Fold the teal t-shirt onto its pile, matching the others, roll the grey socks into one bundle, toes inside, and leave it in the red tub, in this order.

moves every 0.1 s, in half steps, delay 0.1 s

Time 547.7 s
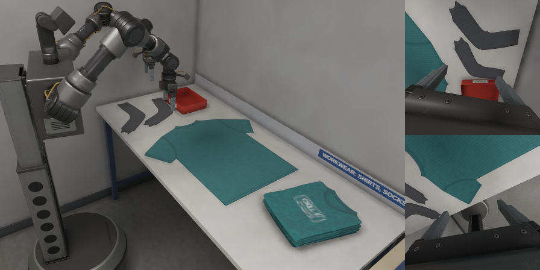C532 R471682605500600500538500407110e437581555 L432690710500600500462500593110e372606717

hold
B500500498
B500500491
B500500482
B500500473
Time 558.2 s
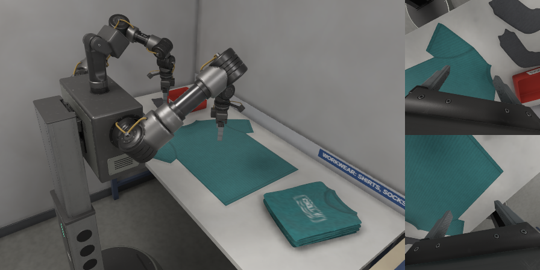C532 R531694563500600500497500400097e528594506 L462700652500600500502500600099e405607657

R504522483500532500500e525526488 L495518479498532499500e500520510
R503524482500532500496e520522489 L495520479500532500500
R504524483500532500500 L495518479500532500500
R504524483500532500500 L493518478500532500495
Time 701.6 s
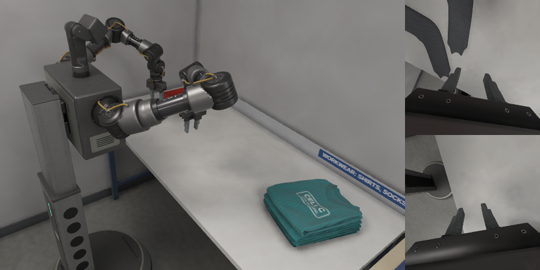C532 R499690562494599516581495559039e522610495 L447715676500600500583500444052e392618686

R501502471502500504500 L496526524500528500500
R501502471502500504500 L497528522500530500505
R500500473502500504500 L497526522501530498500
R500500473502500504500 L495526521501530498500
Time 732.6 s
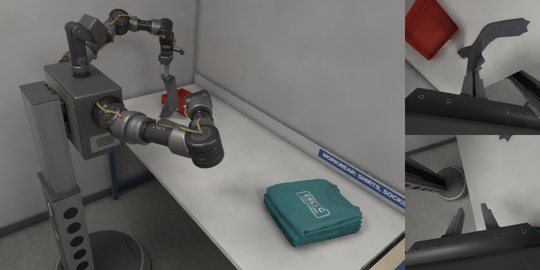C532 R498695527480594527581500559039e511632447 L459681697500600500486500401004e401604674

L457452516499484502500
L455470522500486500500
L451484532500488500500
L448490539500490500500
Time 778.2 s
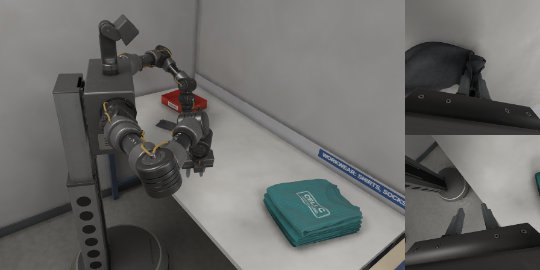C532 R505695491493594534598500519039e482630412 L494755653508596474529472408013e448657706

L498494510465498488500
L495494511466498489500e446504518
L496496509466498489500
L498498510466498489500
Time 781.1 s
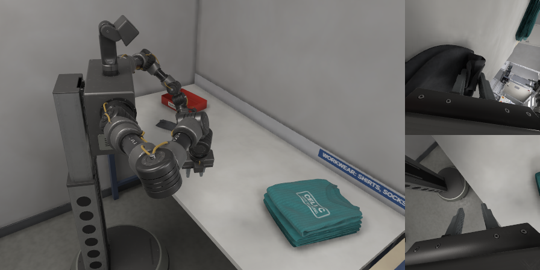C532 R505695491493594534598500519039e482631412 L493753659527559424519419444031e425666712

L489482534520500507505
L491478530528500509500
L492476526532500513504
L494476515537500514500
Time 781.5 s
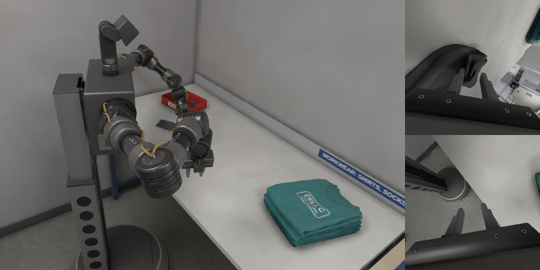C532 R505695491493594533598500519039e482631412 L490749666524571434524430433040e423660714

L498480506535500512505
L500482500532500513500
L502482497532500513505e541470494
L503484492535500512500e550474491
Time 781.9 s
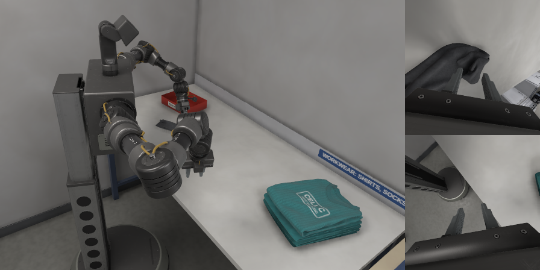C532 R505695491493594533598500519039e482631412 L490745667516587454529451418050e425654714

L504486491534500511504e552478488
L502490490532500513500
L505490489532498513504
L502494490532498513500
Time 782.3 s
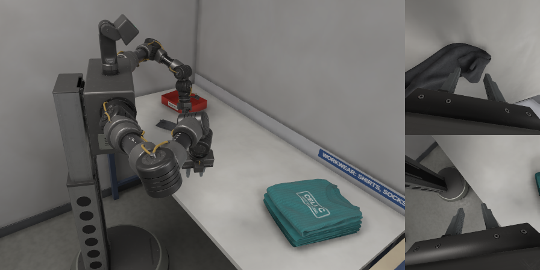C532 R505695491493594533598500519039e482630412 L490742665509597476533475409058e435649712

L502498490532500513504
L502500490532500513500
L504500488532498513503
L504502488535498512500e600476438
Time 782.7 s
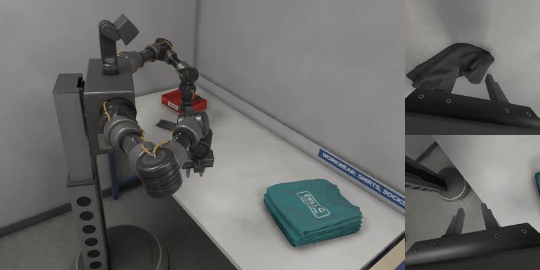C532 R505695491493594533598500519039e482630412 L491742663500600499535499406065e451647705

L504502488534500511500e599472428
L504500491531500512500e590470424
L503502492525498510503e576476426
L501502496519498508500
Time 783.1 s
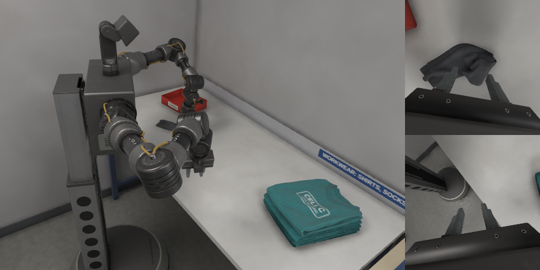C532 R505696491493594534598500519039e482631412 L492742661492597522535523409068e471642691

L500502497511500505500
L498504499
L498500499502500501500
hold
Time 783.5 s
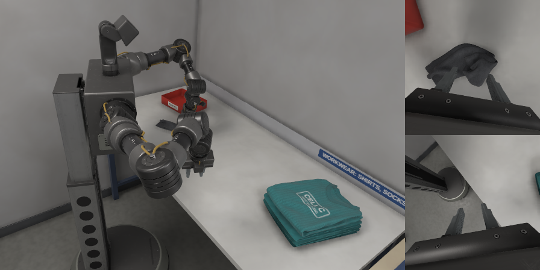C532 R505695491493594533598500519039e482631412 L492742660489595529534531411068e478640683

L500500500
hold
L499502502498500499504
L497502500
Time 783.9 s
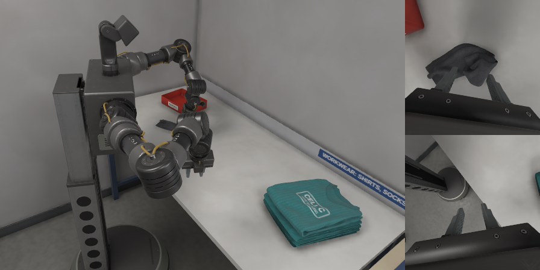C532 R505695491493594534598500519039e482631412 L492742660489595529535531411068e479640683

L496506499496498499514
L496512499492496497500
L494520501487494494514
L494528501486496492500
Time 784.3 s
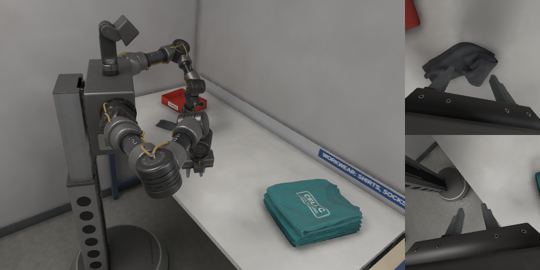C532 R505695491493594534598500519039e482631412 L491744660490596525537527411089e477641685

L496536502481494492509
L497542500479494492500
L499544502481496492503
L499544502486498492500
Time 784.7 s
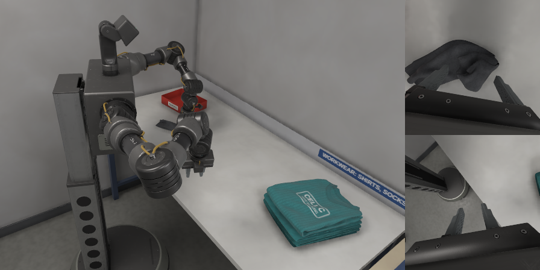C532 R505695491493594534598500519039e482631412 L491752661494599511541513410108e469647693

L500536500492498494500
L500524500
L500514500
hold
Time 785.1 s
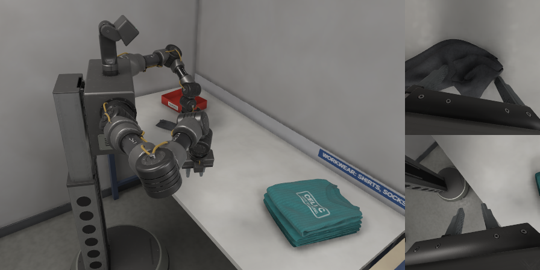C532 R505695491493594534598500519039e482631412 L491759661497600506542507410107e465652696

hold
hold
L500498497502500501493
L501496496505500503485
hold
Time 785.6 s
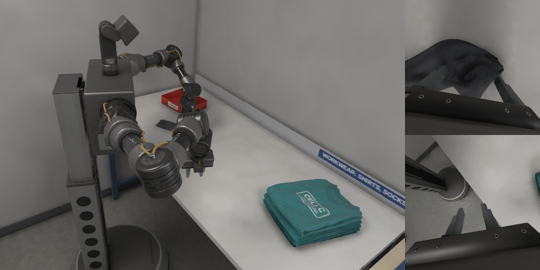C532 R505695491493594533598500519039e482631412 L491759660497600507542508410104e465653696

L502498497503500502487
L503500495
L503500495503500500491
L502500494
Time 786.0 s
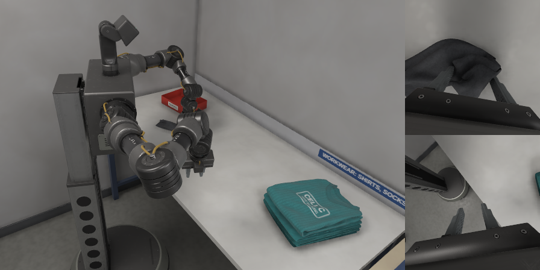C532 R505695491493594533598500519039e482631412 L491759660495599509542510410076e468653694

L502500494503500502490e518492485
L502500494503500502500e520492482
L503498495506500502492e519496484
L503498495506500502500e516504484
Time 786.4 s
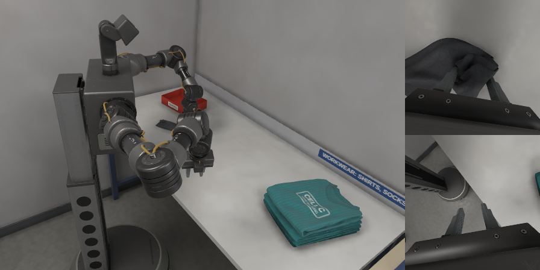C532 R505695491493594533598500519039e482630412 L492759658494599512542513410058e471652691

L503498495508500503500
hold
hold
hold
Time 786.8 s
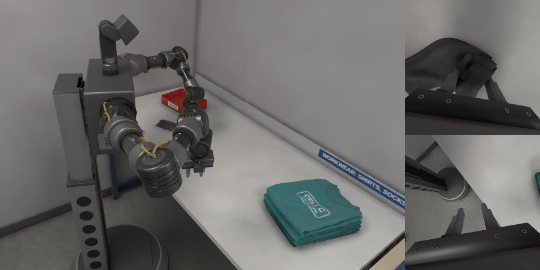C532 R505695491493594533598500519039e482630412 L492758658493598516542517411056e474652688

hold
L500498500503500502497
L498498499505500503494
L500498497511500505500
L501496498516500509493
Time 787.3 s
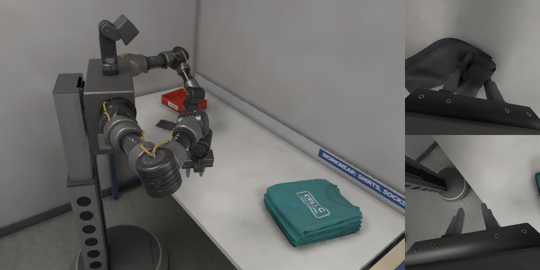C532 R505695491493594533598500519039e482630412 L492758658492598518542520411050e475652687

L501494498522500510500
L501494498526500511493
L501496496526500511500e554500423
L501498496524500512493e552494419
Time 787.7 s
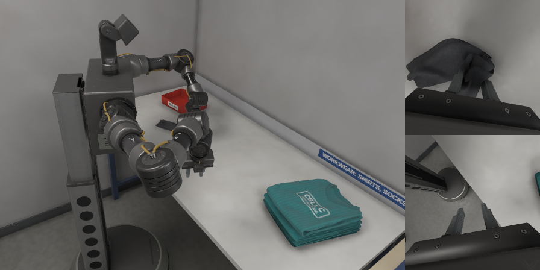C532 R505695491493594533598500519039e482630412 L492757657485594532540535415036e484653676

L502498497520500509500
L502498497516500509496
L501500498511500505500e518506464
L500502497508500503497
